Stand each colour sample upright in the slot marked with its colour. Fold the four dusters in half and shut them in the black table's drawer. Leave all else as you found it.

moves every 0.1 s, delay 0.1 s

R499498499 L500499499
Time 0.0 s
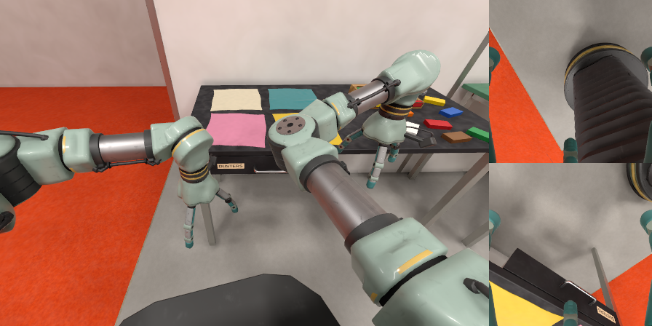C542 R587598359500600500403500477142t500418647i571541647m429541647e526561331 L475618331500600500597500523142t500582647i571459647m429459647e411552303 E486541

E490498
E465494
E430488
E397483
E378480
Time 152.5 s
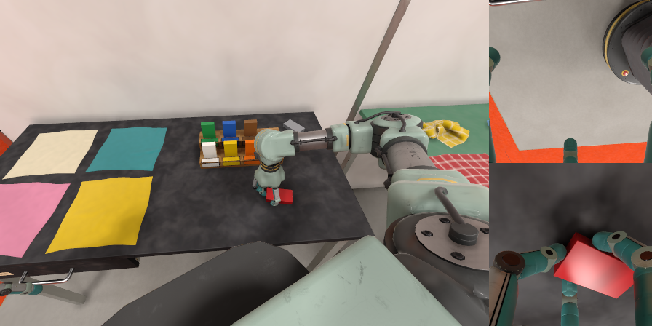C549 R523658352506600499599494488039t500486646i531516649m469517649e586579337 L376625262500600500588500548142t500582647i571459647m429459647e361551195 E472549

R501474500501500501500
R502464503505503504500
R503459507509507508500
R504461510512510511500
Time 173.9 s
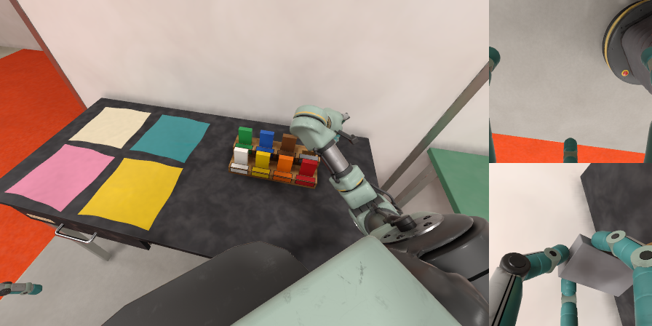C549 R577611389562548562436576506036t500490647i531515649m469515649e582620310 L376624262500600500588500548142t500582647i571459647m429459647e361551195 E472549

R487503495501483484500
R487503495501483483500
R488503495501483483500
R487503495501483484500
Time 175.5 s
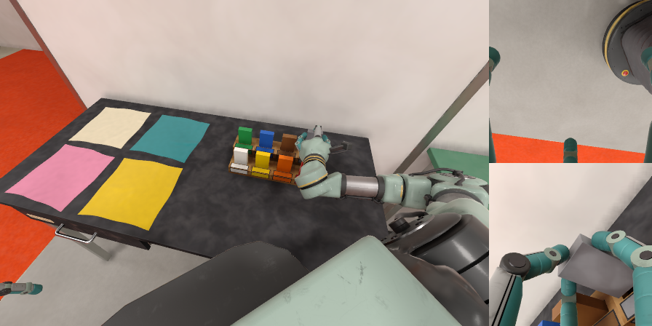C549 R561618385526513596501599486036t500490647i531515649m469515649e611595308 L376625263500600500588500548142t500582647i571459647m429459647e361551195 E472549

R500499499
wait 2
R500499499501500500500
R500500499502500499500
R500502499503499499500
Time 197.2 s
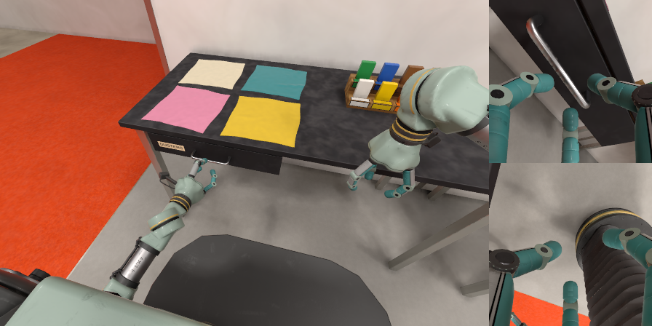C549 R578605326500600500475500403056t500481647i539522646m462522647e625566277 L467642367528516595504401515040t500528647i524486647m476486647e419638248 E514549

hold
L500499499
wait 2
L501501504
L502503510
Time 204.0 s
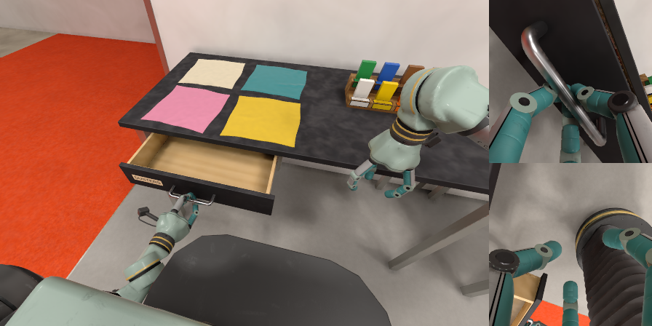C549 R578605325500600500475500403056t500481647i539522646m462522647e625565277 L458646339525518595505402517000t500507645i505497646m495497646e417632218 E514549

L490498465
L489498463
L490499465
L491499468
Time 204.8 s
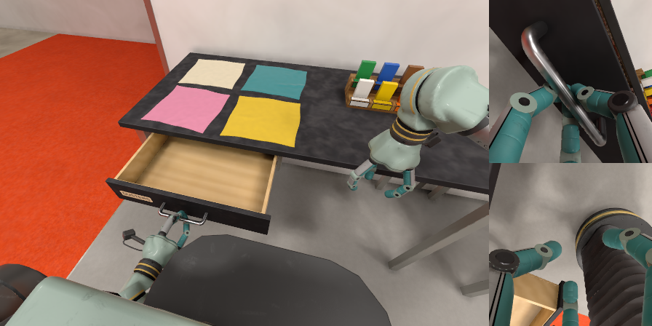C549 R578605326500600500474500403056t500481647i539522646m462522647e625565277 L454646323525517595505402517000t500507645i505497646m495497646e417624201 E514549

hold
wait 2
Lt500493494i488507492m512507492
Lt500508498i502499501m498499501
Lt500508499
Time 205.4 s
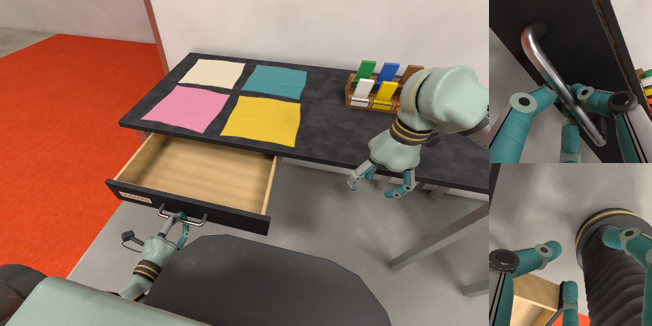C549 R578605326500600500475500403056t500481647i539522646m462522647e625565277 L454646323525517595505402517000t500507645i505497646m495497646e417624200 E514549

Lt500509498
Lt500509498m501501499
Lt500514501i500503499m502503499
Lt500518503i499505497m503505497
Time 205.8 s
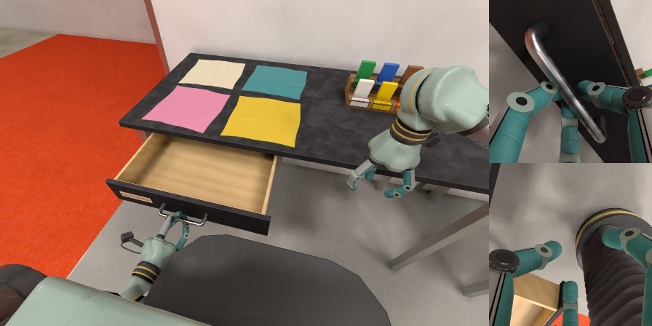C549 R578605326500600501474501403056t500481647i539522646m462522647e625566277 L453646322525518595505402517008t500517643i507494647m492494647e417623200 E514549

Lt500521504i499507497m504507497
Lt500520502i498508496m504508496
Lt500517500i498508497m504508496
hold
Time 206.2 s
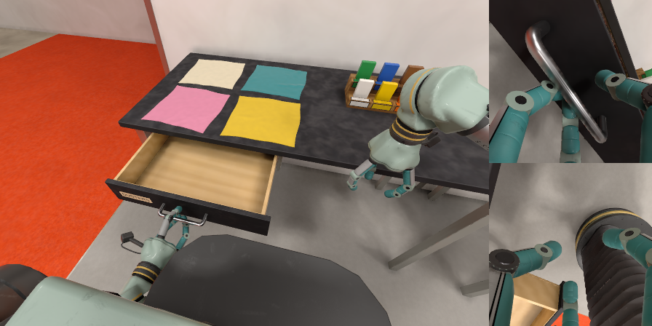C549 R578605326500600500475500403056t500481647i539522646m462522647e625566277 L453646322525518595505402517022t500540647i508496646m493496647e417623200 E514549

hold
hold
hold
Rt500487500i491495501m509495501
Rt500485501i493497503m506496503
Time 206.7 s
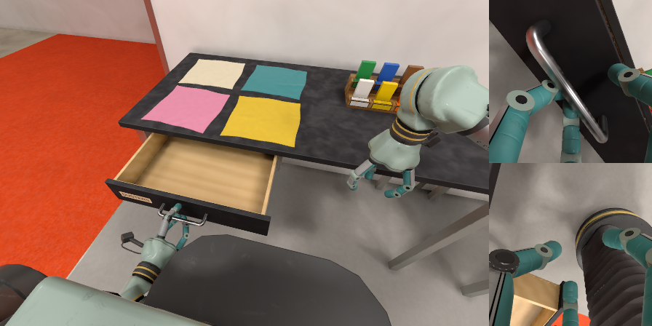C549 R578605326500600500475500403056t500481647i539522646m462522647e625566277 L453646322525518595505402517028t500550646i508497646m493497646e417623200 E514549

Rt500484501i493497503m506496503
Rt500482500i493497502m507496502
Rt500483500i493496502m507496502
Rt500485499i493495501m508496501
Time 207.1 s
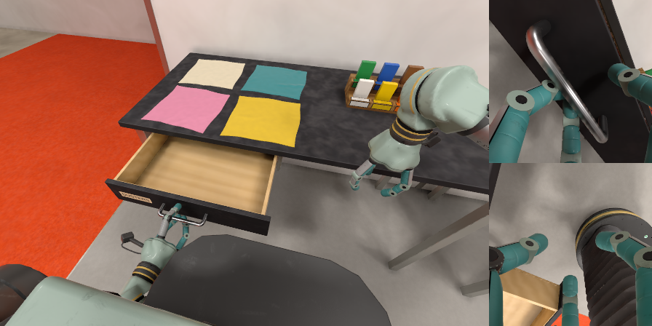C549 R578605326500600500475500403057t500463648i532519649m469518650e625566277 L453646322525518595505402517028t500550646i508497646m493497646e417623200 E514549

Ri492495500m509495500
Ri490494499m511494498
Ri490494499m511494498
Ri490494498m511494497
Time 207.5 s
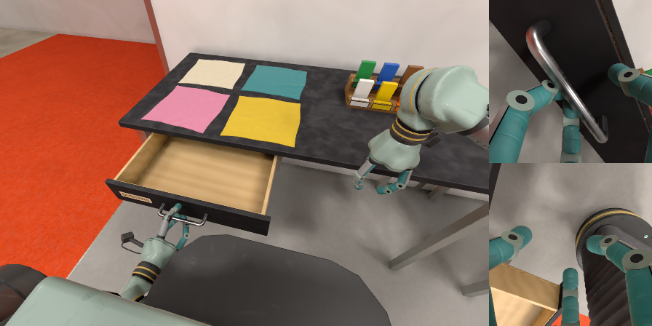C549 R578605326500600500475500403052t500448647i523513650m479512650e625566277 L453646322525518595505402517028t500550646i508497646m493497646e417623200 E514549

Ri489494497m511494497
Ri490494497
Ri493496498
hold
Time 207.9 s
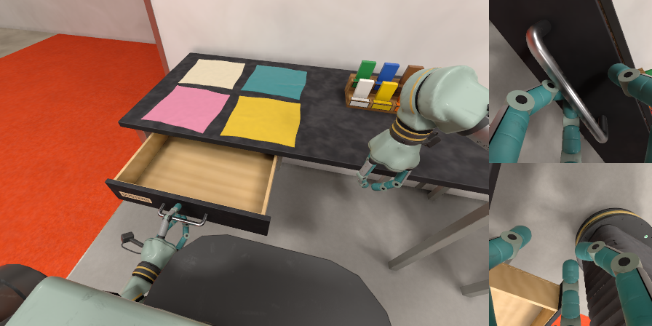C549 R578605326500600500475500403034t500448647i511506648m491505647e625566277 L453646322525518595505402517028t500550646i508497646m493497646e417623200 E514549

hold
hold
R499498499
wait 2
R498498501 L499499498501500500500
R498499504 L500501496
R496499508 L499503493
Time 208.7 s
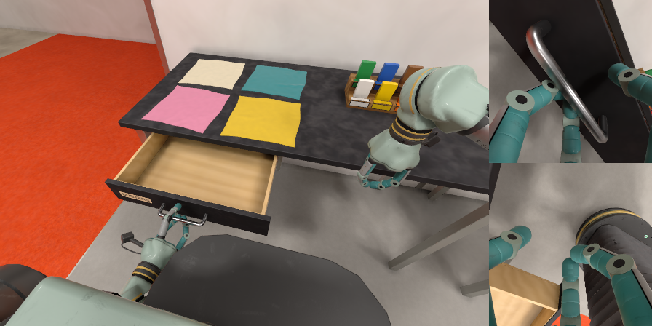C549 R578605326500600500474500403030t500448647i508504647m492505647e625565277 L453646322525518595505402517028t500550646i508497646m493497646e417623200 E514549

R496500512 L497504489501500500500
R495500514 L495502482
R495499515 L494498478
R494499515 L495490481502504499500
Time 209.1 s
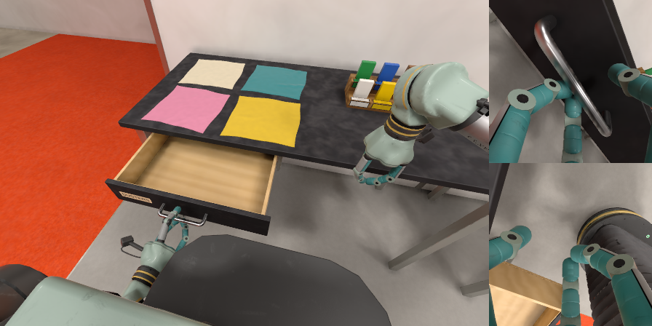C549 R577605330500600500475500403030t500448647i508504647m492505647e623566280 L453648320525517595505401516027t500550646i508500645m494500645e419623197 E514549

R494499515 L496483487505508498500t500501500i499494502m499494502
R494500515 L497473494507514497500
R494500515 L497466498509518496500t500502501
R494499515 L499458504509521496500m500498501e433477530
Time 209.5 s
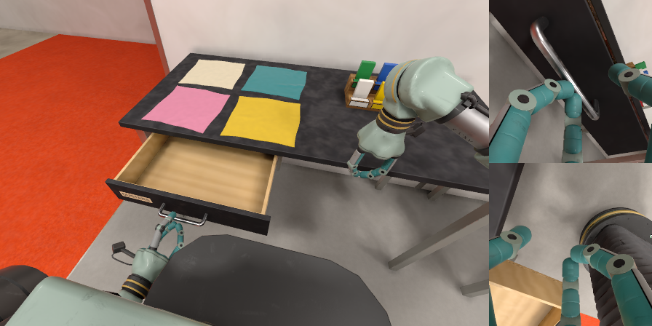C549 R575605335500600500475500403030t500448647i508504647m492505647e619566284 L452644315532513594504401512028t500551646i508498646m493498646e414618194 E514549

R494499515 L503453510508523496500e429476543
R495499515 L507450520506522497500
R495500515 L512449529503520498500
R495500515 L517453539501515500500
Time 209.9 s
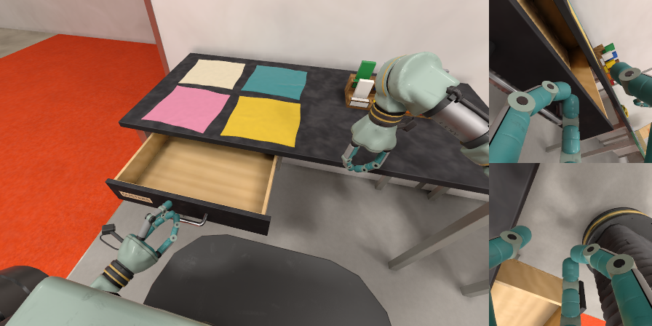C549 R574606340500600500475500403030t500448647i508504647m492505647e616566288 L453629317554503584502400502030t500552647i507496647m492496647e393610206 E514549

R495500515 L522458546498511502500
R495500514 L526464550495506505500
R496499514 L529467551493503506500
R496499513 L531473548490499508500e486485597
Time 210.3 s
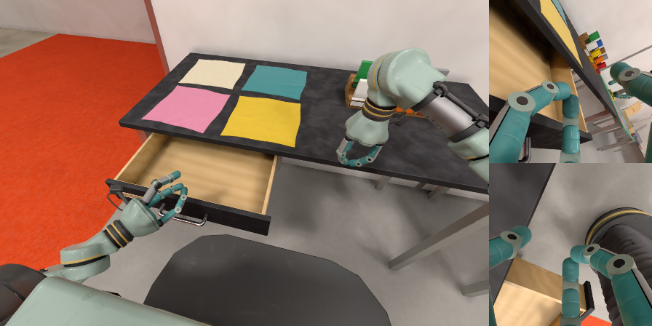C549 R572606345500600500474500403030t500448647i508504647m492505647e612567291 L460615331566504575503400503030t500552647i507496647m492496647e377605232 E514549

R496499513 L531479543487496510500e500492592
R496500513 L532484538485494512500e515502586
R496500512 L532488534483494514500e530514581
R496499513 L534489534483494514500e546521581
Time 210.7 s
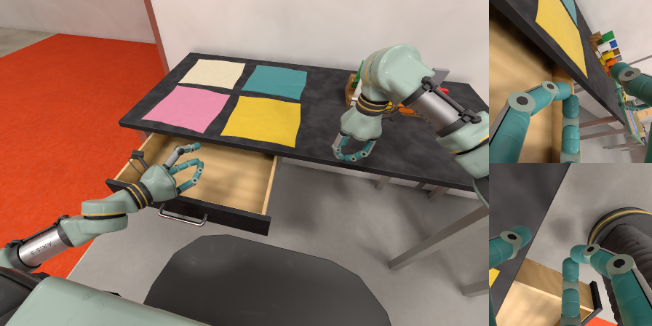C549 R570606350500600500474500403030t500448647i508504647m492505647e608567293 L470608346563520575512402516030t500552647i507496647m492496647e375603262 E514549

R496499514 L536489534482494515500e557518585
R496499515 L538489534482494515500e561504590
R495500515 L537488534481493515500e563490590
R495500514 L535490532481492514500
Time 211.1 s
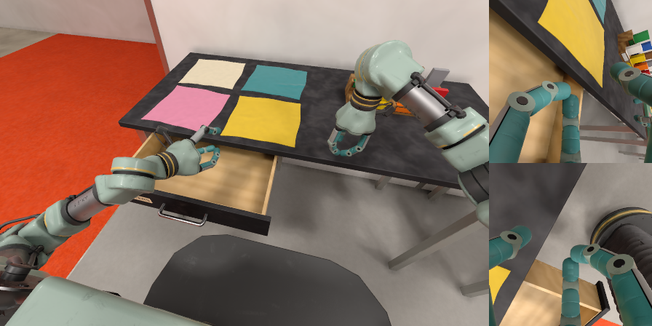C549 R569606355500600500475500403030t500448647i508504647m492505647e603567296 L481607357553544573524410537030t500552647i507496647m492496647e391609288 E514549

R495499514 L532491529480492513500
R495499514 L531492525480492512500
R495499514 L529493522480492511500
R495499514 L529494521480492511500
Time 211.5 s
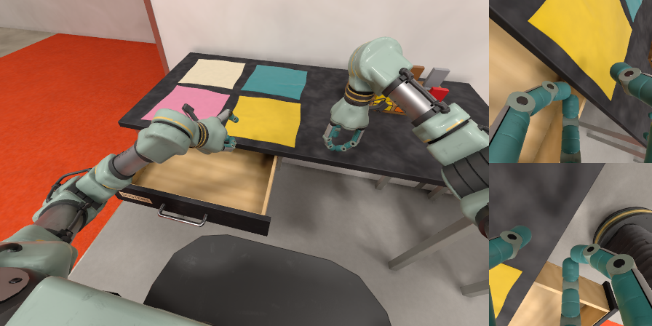C549 R567607360500600500475500403030t500448647i508504647m492505647e598567299 L491605367539566564532425558030t500552647i507496647m492496647e410602312 E514549

R495499514 L529496521480492511500
R495499514 L529496522480492511500
R495499514 L529496522480492510500
R495499514 L528497521479492510500
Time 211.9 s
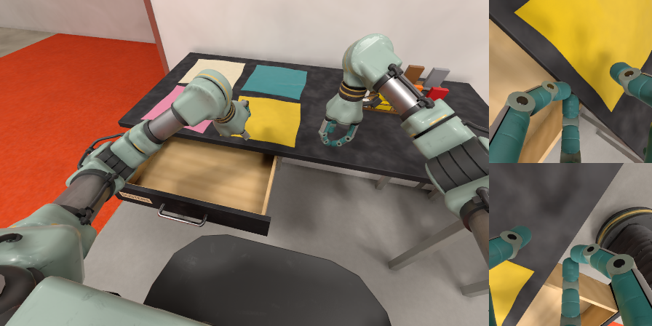C549 R565607365500600500474500403030t500448647i508504647m492504647e592567302 L500605374524583550534445576030t500552647i507496647m492496647e427590327 E514549

R495499514 L527498519479492509500e558465520
R495499514 L526500518479493509500e559467515
R495499514 L524501517478493508500e561469510
R495499512500500500500 L522502515479494507500
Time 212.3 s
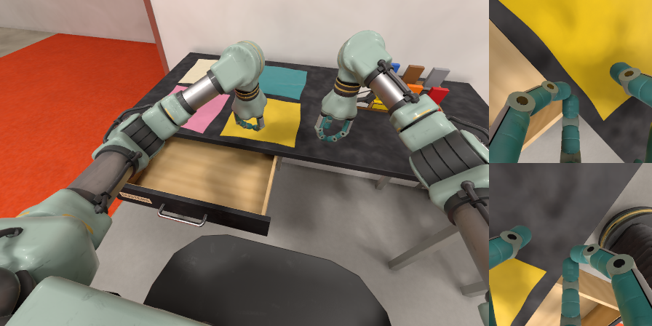C549 R564607370500600500474500403030t500448647i508504647m492505647e585566305 L509605381511595530532468589030t500552647i507496647m492496647e445577334 E514549

R495499511 L519502513481495506500
R496499508 L515502510485496505500
R497499506 L511501507488497504500
R497498503 L507500503492497502500
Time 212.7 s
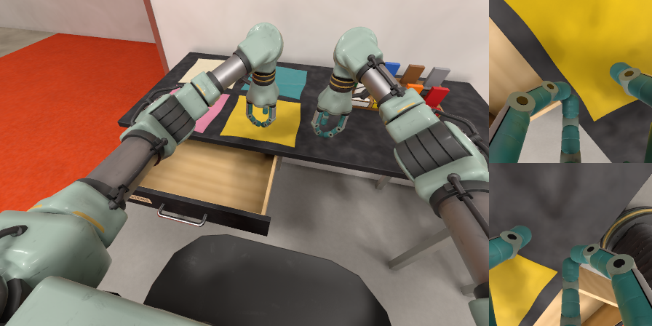C549 R562608374500600500474500403030t500448647i508504647m492504647e579563307 L515606385502600508528492596030t500552647i507496647m492496647e463567335 E514549

hold
hold
L499499498
hold
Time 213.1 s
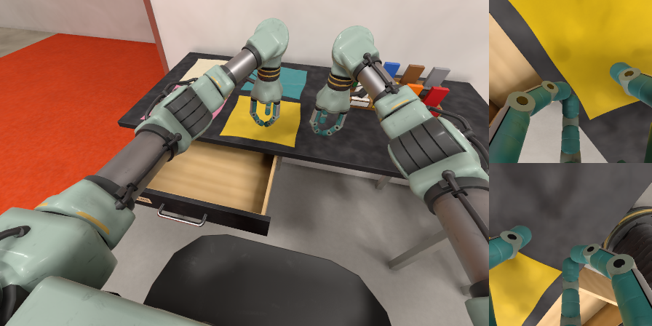C549 R562607376500600500475500403030t500448647i508504647m492505647e576562308 L517606386500600500526499597030t500552647i507496647m492496647e471563335 E514549

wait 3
L499498497
R500499496 L498498496
hold
hold
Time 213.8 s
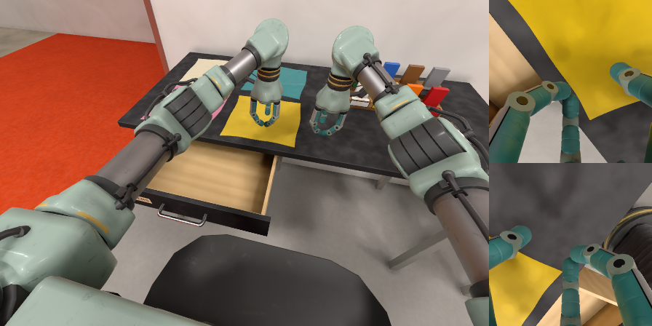C549 R562608376500600500475500403030t500448647i508504647m492505647e576562308 L517607386501600501525499597030t500552647i507496647m492496647e471563335 E514549

hold
hold
B502503500
B509512499
R499498498 B519526499
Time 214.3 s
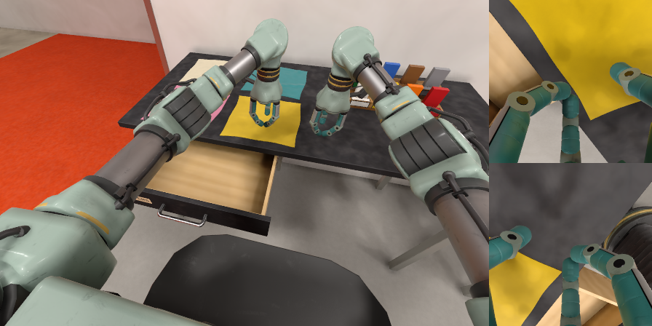C549 R561608376500600500475500403030t500448647i508504647m492505647e577562308 L517606386500600501525499597030t500552647i507496647m492496647e470564335 E514549

B528538498
L494502503499500500500 B533546498
B535548498
B532545499
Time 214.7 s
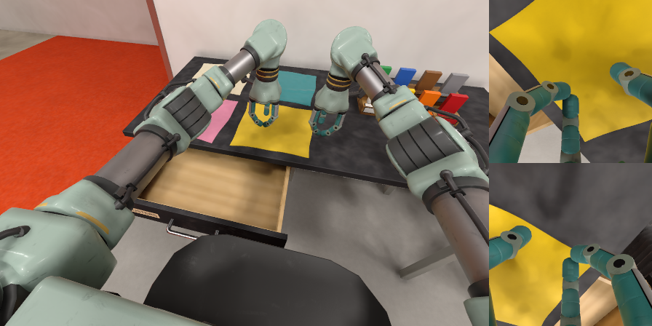C549 R561608376500600500475500403030t500448647i508504647m493504647e578562306 L516607387500600500525500597030t500552647i507496647m492496647e472564332 E514549

B526537499
B517524499
hold
hold
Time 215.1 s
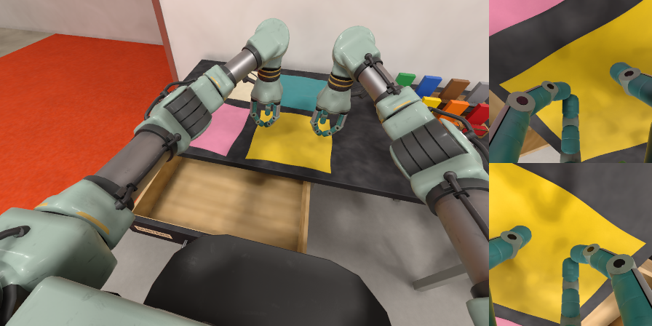C549 R562608375501600500474500403030t500448647i508504647m492504647e579562305 L518607385500600500526500597030t500552647i507496647m492496647e472563332 E514549

R503497493
hold
hold
hold
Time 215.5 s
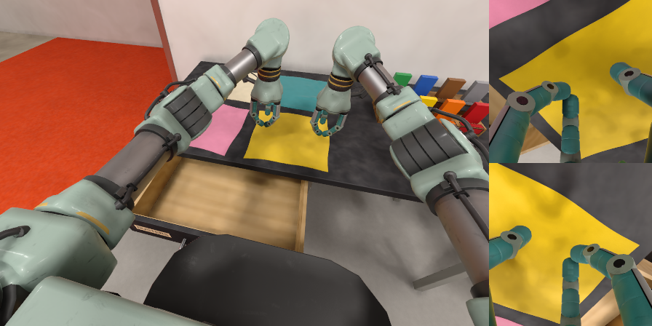C549 R561607376500600500475500403030t500448647i508504647m492505647e577563308 L517606386500600501526499597030t500552647i507496647m492496647e470563335 E514549

hold
hold
hold
hold
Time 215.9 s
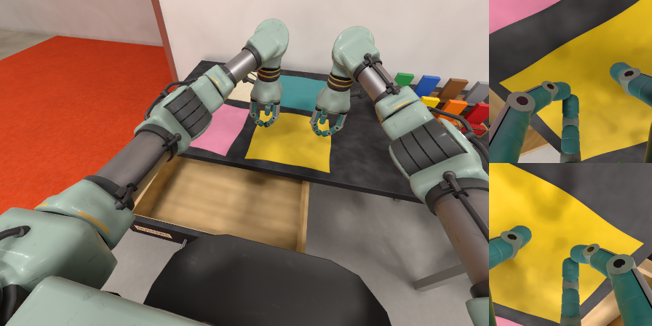C549 R562607375500600500474500403030t500448647i508504647m493504647e577562307 L517607386500600500526500597030t500552647i507496647m492496647e471563334 E514549

hold
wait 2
E498500
E482500
E459500
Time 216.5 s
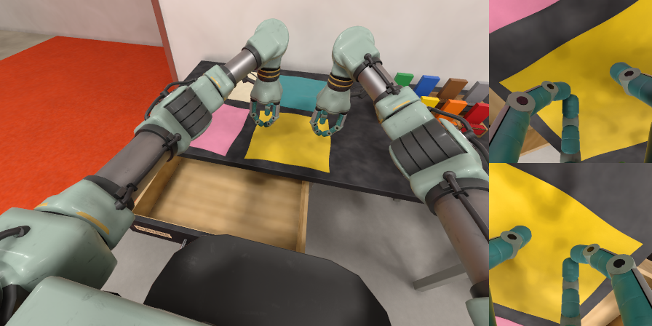C549 R562608375500600500475500403030t500448647i508504647m492504647e577562307 L517607386500600500526500597030t500552647i507496647m492496647e470563334 E514549

E441500
E444500
hold
hold
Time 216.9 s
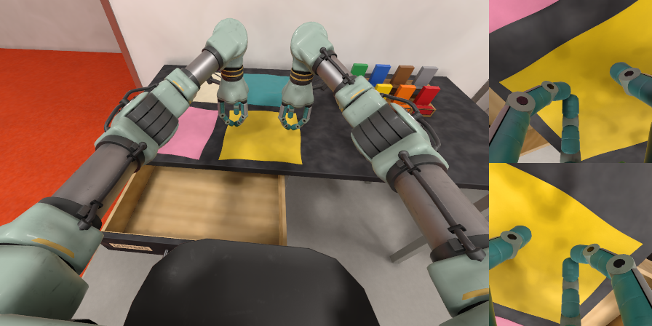C549 R534608384500600500493500400030t500448647i508504647m492504647e562562320 L488607386500600500508500600030t500552647i507496647m492496647e452563327 E504549

hold
hold
hold
hold
hold
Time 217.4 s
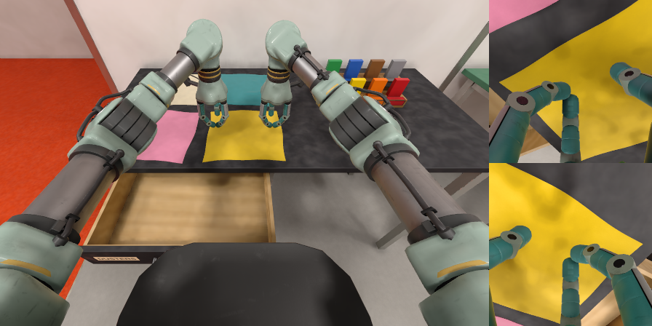C549 R524608386500600500499500400030t500448647i508504647m492504647e556562324 L478607385500600500501500600030t500552647i507496647m492496647e446563324 E500549

R501503497 L499504498
R501509498 L499510498
R501516498 L499517498
R500520499 L500522498500499500500
R500521499500499500500 L500523499
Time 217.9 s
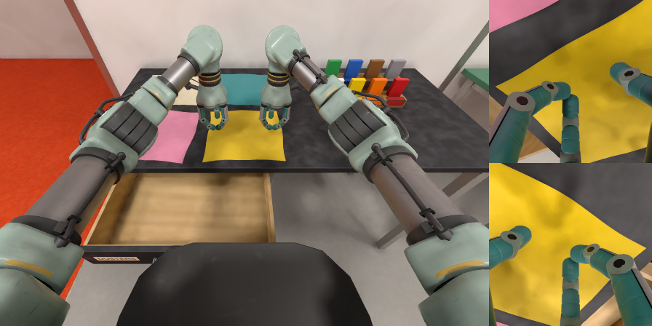C549 R524611386500600500499500400030t500448647i508504647m492504647e556564324 L478610385500600500501500600030t500552647i507496647m492496647e446565324 E500549

R500520499 L500521499
R500515499 L500517499
R500512498 L500512498
R500508497 L500508498
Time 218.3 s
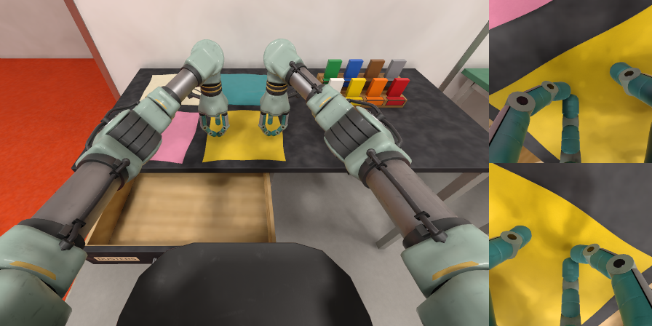C549 R524618386500600500500500400030t500448647i508504647m492504647e555567323 L478618386500600500500500600030t500552647i507496647m492496647e447569323 E500549

R500506497 L500506497
R500503497 L500504497
R501502498 L500503497
R501501497
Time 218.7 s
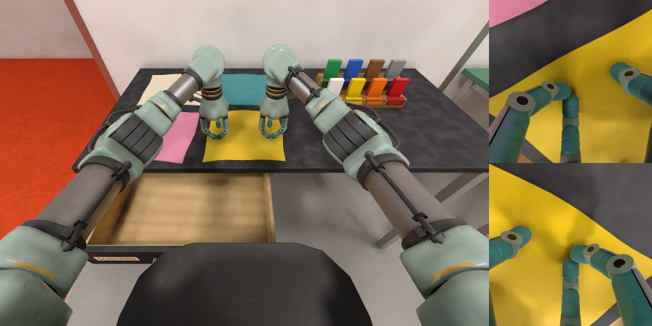C549 R524620386500600500500500400030t500448647i508504647m492504647e554569323 L478620386500600500500500600030t500552647i507496647m492496647e447571323 E500549

R501501497 L499500498
hold
hold
hold
L500500497
